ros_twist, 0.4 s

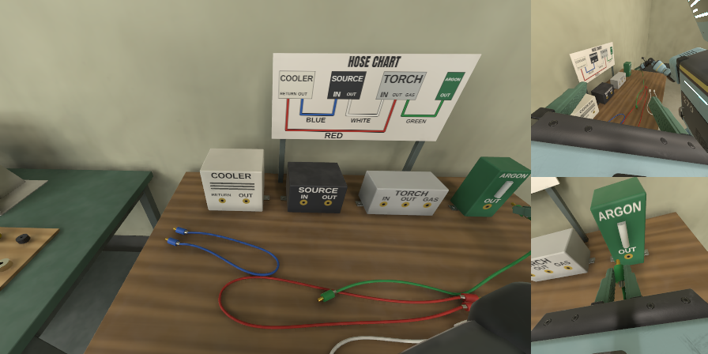R 327 -818 974, 81 -24 -53, -30 -95 -2, 16. L 410 200 1340, 12 -98 -16, -96 -7 -28, 110. Base. Head -19 37. Camera 159 -28 1395, 76 -25 -60, -32 -95 0

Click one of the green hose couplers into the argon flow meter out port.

right_twist: {linear: {x: 0.066, y: -0.058, z: -0.130}, angular: {x: 0.06, y: 0.18, z: -0.06}}
right_gripper: {position: 0.000}
left_twist: {linear: {x: 0.000, y: 0.000, z: 0.000}, angular: {x: 0.00, y: 0.00, z: 0.00}}
left_gripper: {position: 0.110}
cmd_vel: {linear: {x: 0.000, y: 0.000}, angular: {z: 0.000}}
head: {pan: 0.00, tilt: 0.00}
